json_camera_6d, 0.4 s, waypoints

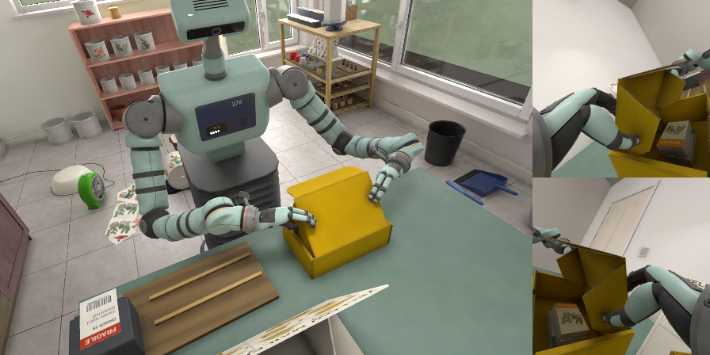R 90 115 767, 79 40 47, 60 -36 -71, 45, tips 14 11 105, 18 69 105, 4 67 105. L 276 52 824, -52 85 7, 24 7 97, 45, tips 13 -11 104, 18 -69 105, 3 -68 105. Base. Camera 1467, -9 -79 -60
{"right": {"position": [0.090, 0.115, 0.767], "rotation": [0.115, -0.844, 0.523, 0.603, -0.359, -0.712], "gripper": 0.045, "thumb": [0.014, 0.011, 0.105], "index": [0.018, 0.069, 0.105], "middle": [0.004, 0.067, 0.105]}, "left": {"position": [0.276, 0.052, 0.824], "rotation": [-0.819, -0.522, 0.237, 0.236, 0.070, 0.969], "gripper": 0.045, "thumb": [0.013, -0.011, 0.104], "index": [0.018, -0.069, 0.105], "middle": [0.003, -0.068, 0.105]}, "base": [0.000, 0.000, 0.000]}

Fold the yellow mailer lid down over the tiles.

{"right": {"position": [0.085, 0.129, 0.784], "rotation": [0.023, -0.789, 0.614, 0.542, -0.506, -0.670], "gripper": 0.042, "thumb": [0.013, 0.012, 0.105], "index": [0.018, 0.065, 0.105], "middle": [0.004, 0.067, 0.105]}, "left": {"position": [0.278, 0.059, 0.840], "rotation": [-0.773, -0.514, 0.372, 0.298, 0.223, 0.928], "gripper": 0.042, "thumb": [0.013, -0.012, 0.105], "index": [0.018, -0.066, 0.106], "middle": [0.003, -0.068, 0.105]}, "base": [0.000, 0.000, 0.000]}
